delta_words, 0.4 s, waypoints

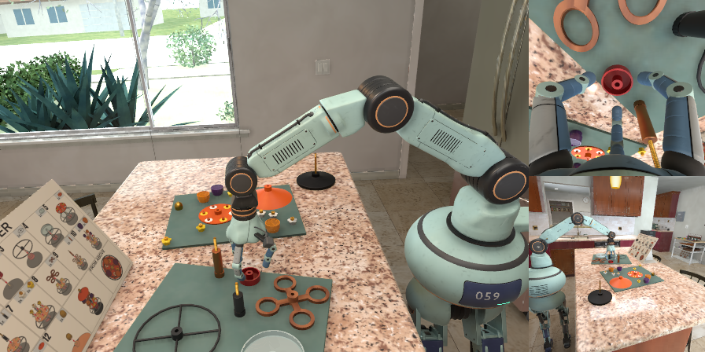R -78 621 806, -1 100 1, -99 -1 -14, 68, tips 0 -42 146, 36 21 147, -36 21 146. Base. Camera 1590, -3 42 91, 100 6 0

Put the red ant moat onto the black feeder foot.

R down 27 away 1 open 1t500500500i500500500m499499500 B500500500
